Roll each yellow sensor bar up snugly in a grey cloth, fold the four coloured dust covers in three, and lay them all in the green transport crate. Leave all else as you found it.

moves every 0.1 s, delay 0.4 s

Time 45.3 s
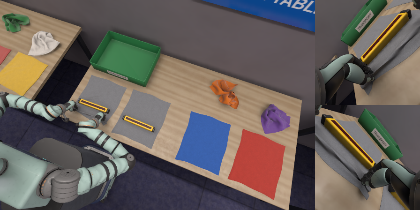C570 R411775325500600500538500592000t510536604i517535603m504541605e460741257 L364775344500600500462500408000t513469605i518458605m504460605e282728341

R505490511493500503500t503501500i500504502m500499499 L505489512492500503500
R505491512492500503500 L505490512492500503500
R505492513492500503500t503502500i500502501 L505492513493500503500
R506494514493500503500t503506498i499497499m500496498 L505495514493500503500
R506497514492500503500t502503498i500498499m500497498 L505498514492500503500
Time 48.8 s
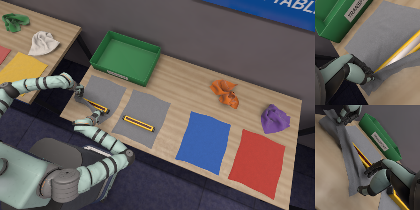C570 R407774325501600500538500592035t512515605i518564606m503563605e458741260 L372769363481587454467450420000t513469605i518458605m504460605e299716349

Ri500499500
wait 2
R500500500t501505500i500494500m500495500
hold
R500500501t500506500i500493500m500495500
R501500502t500506500i500493500m500495500
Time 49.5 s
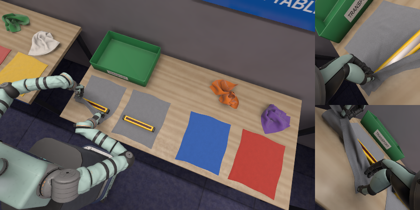C570 R406778324500600500538500592035t512516605i518563606m503563605e458742259 L372769363481587454467450420000t513469605i518458605m504460605e299716349

R501500502t500506500i500493500m500495500
R501500502t500506500i500493500m500495500
R501500502t500506500i500493500m500495500
Rt500506500i500493500m500495500
R501500501t500506500i500492500m500495500
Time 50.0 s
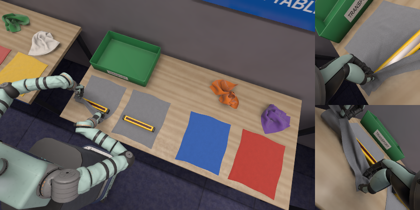C570 R407778325500600500538500592022t512521605i518556606m503556605e458742259 L372769363481587454467450420000t513469605i518458605m504460605e299716349

R501500502t500506500i500492499m500494500
Rt500507500i500492498m500494500
R500500501t500507500i500493498m500494500
Rt501508499m500494499
Rt501504498m500494499
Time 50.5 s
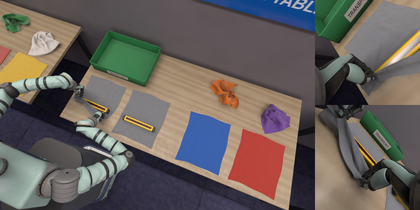C570 R407777326500600500538500592005t512530605i518545606m503548606e458741260 L372769363481587454467450420000t513469605i518458605m504460605e299716349

R501501500t501510498i498496499m500497499
Rt502517495i498492497m501496498
R500500500t503524493i498489495m501495497
Rt503524491i498486494
Rt503524491m500493496
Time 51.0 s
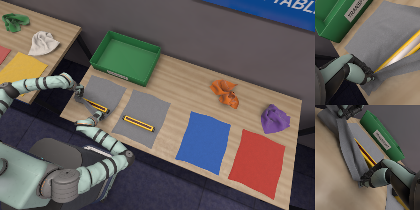C570 R407777327500600500538500592000t512530606i519541605m503542606e458741260 L372769363481587454467450420000t513469605i518458605m504460605e299716349

R500500499
hold
hold
hold
R501497499
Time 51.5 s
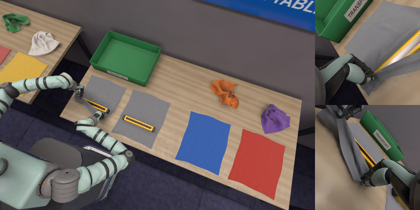C570 R407777327500600500538500592000t511533606i518541605m503542606e458741261 L372769363481587454467450420000t513469605i518458605m504460605e299716349

R502494499
R503491500
R504488501
R505487502499500501500
R506488503497501501500
R506489504495501502500
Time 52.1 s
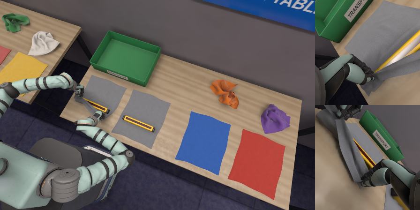C570 R408776327500600500538500592000t510533606i518541605m502542606e459740260 L373769363481587454467450420000t513469605i518458605m504460605e299716349

R506489505494500502500
R507490506493500502500
R507490507493500503500
R507491508493500503500
R507493509493500503500
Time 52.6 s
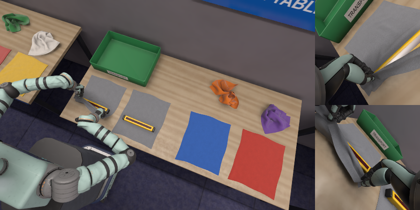C570 R412770329497600493539507592000t510533606i518541605m502542606e461737263 L372769363481587454467450420000t513469605i518458605m504460605e299716349

R507495510493500503500
R507496510493500503500
R507497510492500503500
R507499511492500503500
R506500511492500503500
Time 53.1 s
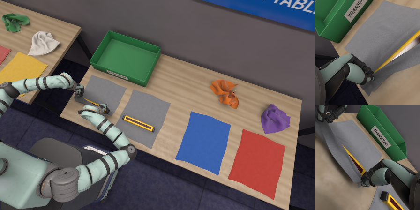C570 R415767333492598481538521590000t510533606i518541605m502542606e462733267 L373769363481587454467450420000t513469605i518458605m504460605e299716349

R506501510492500503500
R506502510492500504500
R505504510492500504500
R504504507493500503500
R503503505495500502500
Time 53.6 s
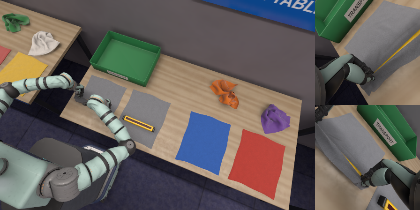C570 R419767340485592464536539585000t510533606i518541605m502542606e460728275 L373769363481587454467450420000t513469605i518458605m504460605e299716349

hold
hold
R500498499500500499500
hold
R500499499500500500500
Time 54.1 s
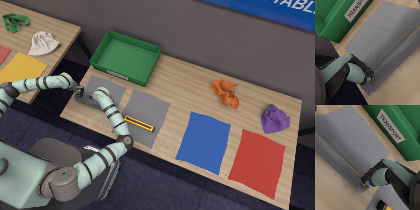C570 R421769343480587454533550580000t510533606i518541605m502542606e457727279 L373769363481587454467450420000t513469605i518458605m504460605e299716349

hold
R500499500 L500499501499500500500
R501499501499500500500 L500499502499500501500
R502499503498500501500 L501499503499501501500
R502499504498500501500 L501500505498501501500
R501500504 L501500505498500501500
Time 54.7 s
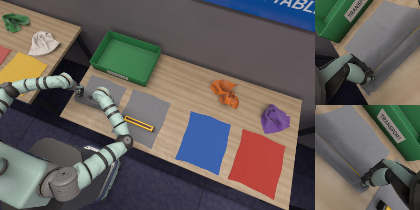C570 R421769343481587454533550580000t510533606i518541605m502542606e457727279 L372769363481587454467450420000t513469605i518458605m504460605e299716349

R501500504499500500500 L501500505498500501500
R502500504498500501500 L501500504
R502500504 L501500504499500500500
R502501504499500500500 L501501504499500501500
R501501503499500500500 L501501504499500501500
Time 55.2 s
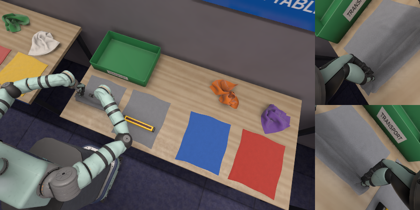C570 R422769345480585452533553578000t510533606i518541605m502542606e456726281 L373769366480585451468447422000t513469605i518458605m504460605e302716349

R501502503499500500500 L501502504
R502502503499500500500 L501502504499500500500
R502503503499500501500 L501503503
R502503503 L501503503499500501500
R501502502 L501503502
